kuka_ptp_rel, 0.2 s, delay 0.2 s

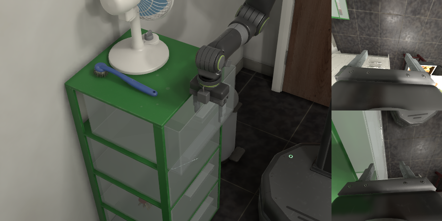R joints 1 17 99 17 -100 3, 401 -329 850, 0 0 -100, 0 100 0, 73. L joints 45 10 62 11 -106 7, 641 234 988, 0 0 -100, 0 100 0, 110. Torso joints 861. Camera 1346 203 1884, -59 -43 -68, -55 83 -5

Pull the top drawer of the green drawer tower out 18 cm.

R: PTP_REL {A1 0.02, A2 -6.17, A3 1.19, A4 -6.24, A5 -1.39, A6 -0.97}
L: PTP_REL {A1 -0.03, A2 -0.01, A3 0.10, A4 -0.02, A5 -0.06, A6 0.02}
